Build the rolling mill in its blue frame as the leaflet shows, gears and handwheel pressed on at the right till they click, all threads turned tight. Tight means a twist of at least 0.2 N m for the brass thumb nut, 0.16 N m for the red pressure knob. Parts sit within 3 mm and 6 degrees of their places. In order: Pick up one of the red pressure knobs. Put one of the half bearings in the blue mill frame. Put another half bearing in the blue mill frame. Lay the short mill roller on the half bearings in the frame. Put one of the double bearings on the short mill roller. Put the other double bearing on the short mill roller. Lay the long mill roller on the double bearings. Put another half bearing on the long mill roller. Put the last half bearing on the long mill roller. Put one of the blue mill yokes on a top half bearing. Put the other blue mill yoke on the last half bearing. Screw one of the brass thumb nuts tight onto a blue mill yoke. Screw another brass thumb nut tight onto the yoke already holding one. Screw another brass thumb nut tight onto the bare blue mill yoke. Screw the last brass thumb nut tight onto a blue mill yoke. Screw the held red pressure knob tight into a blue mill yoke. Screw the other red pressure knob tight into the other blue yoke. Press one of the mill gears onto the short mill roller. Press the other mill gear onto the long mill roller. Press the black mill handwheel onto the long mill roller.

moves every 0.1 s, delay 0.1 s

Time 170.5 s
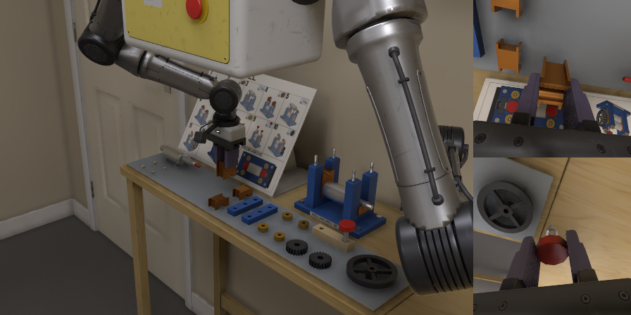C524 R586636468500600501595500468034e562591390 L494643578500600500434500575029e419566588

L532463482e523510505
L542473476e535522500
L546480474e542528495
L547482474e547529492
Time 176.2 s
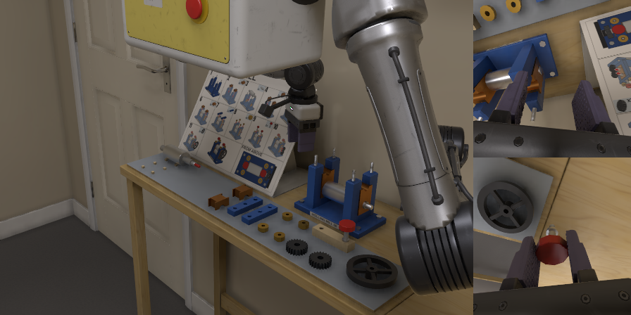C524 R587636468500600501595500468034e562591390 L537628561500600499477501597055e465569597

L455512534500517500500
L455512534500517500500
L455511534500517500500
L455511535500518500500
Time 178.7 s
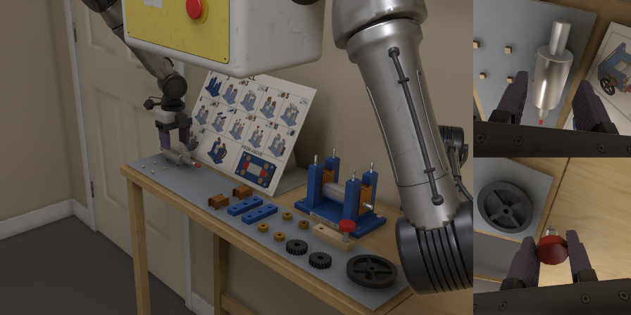C524 R587636468500600501595500468034e562591390 L455655622500600500575500566055e417540601

L501517500e511511501
L500514500
L500508501
hold
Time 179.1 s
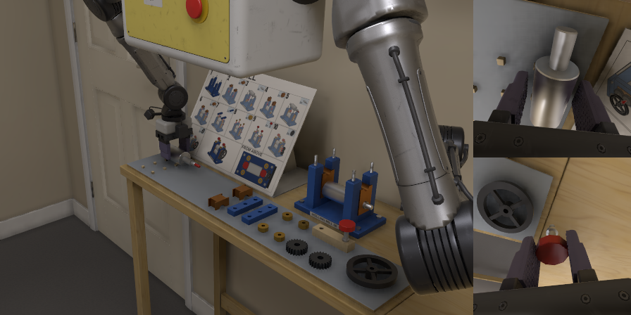C524 R587636468500600501595500468034e562591390 L456662622500600500575500566055e421546601

hold
L500500500
L500500500500500500460
L500500500500500500460
L500500500500500500460
hold
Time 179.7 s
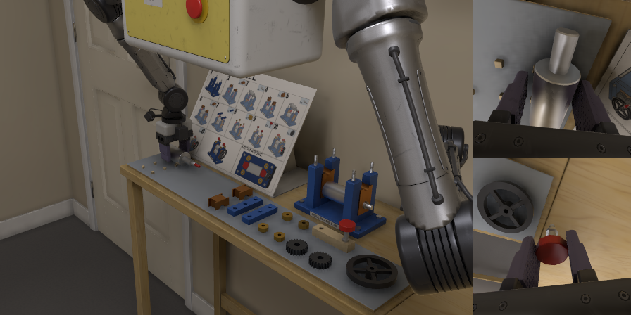C524 R587636468500600501595500468034e562591390 L455663622500600500575500566055e421546601

hold
L500500500500500500460
L500500500500500500490
L500500500500500500490
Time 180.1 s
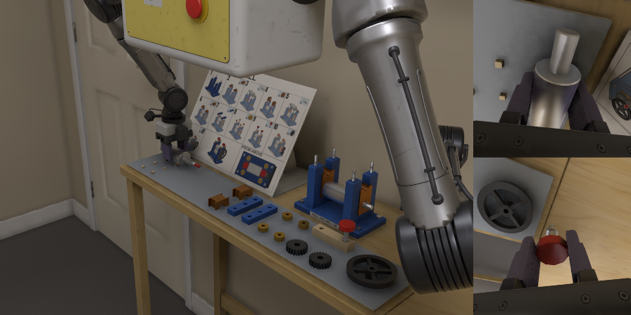C524 R586636468500600501595500468034e562591390 L455663622500600500575500566042e421546601

L500498500500500500490
L500487500
L503475498
L516467491
L532465481
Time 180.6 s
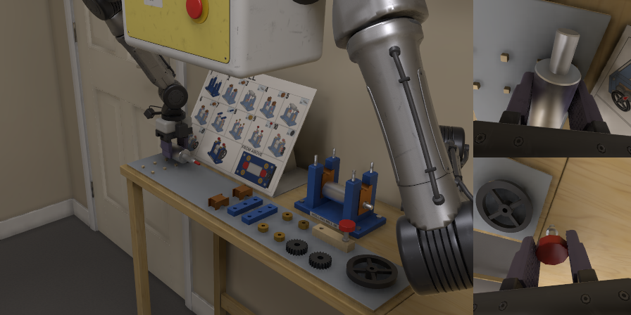C524 R587636468500600501595500468034e562591390 L456657621499600500575501566042e418541601

L544471471
L546477468
L546480468
L545480469
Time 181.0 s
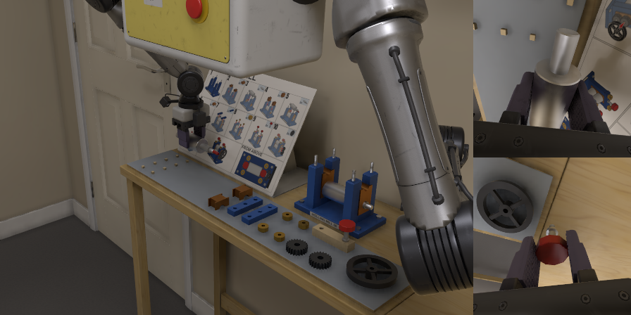C524 R587636468500600500595500468034e562591390 L471648610499600500575501566042e419540602

L545480469
L546480468e524512506
L546481468e528513506
L546481468e530515505
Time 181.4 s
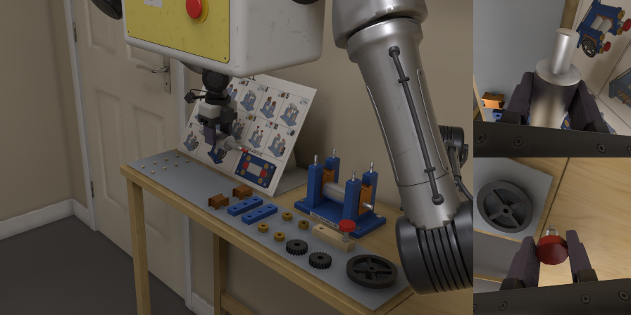C524 R586636468500600500595500468034e562591390 L493639595499600500575501566042e429546604

L546480468e532516503
L545480468e535517502
L546480468e539516501
L546480468e542516500
